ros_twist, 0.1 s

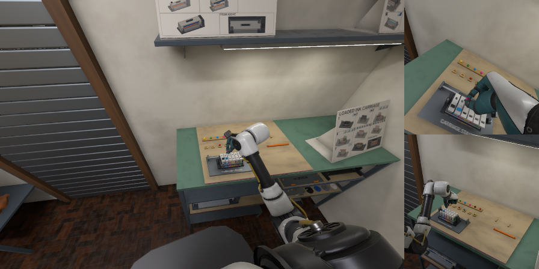R 460 -298 126, -2 22 -98, 98 -17 -6, 0, tips 15 37 125, 17 53 126, 7 43 67, -10 41 60, -21 40 54. Base. Camera 75 -31 665, 69 -22 -69, -31 -95 0

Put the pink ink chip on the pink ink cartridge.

twist: {linear: {x: -0.073, y: -0.025, z: -0.025}, angular: {x: 0.09, y: 0.03, z: 0.00}}
gripper: {position: 0.000}
thumb: {thumb_x: 0.000, thumb_y: 0.000, thumb_z: 0.000}
index: {index_x: 0.000, index_y: 0.000, index_z: 0.000}
middle: {middle_x: 0.000, middle_y: 0.000, middle_z: 0.000}
ring: {ring_x: 0.000, ring_y: 0.000, ring_z: 0.000}
little: {little_x: 0.000, little_y: 0.000, little_z: 0.000}
cmd_vel: {linear: {x: 0.000, y: 0.000}, angular: {z: 0.00}}
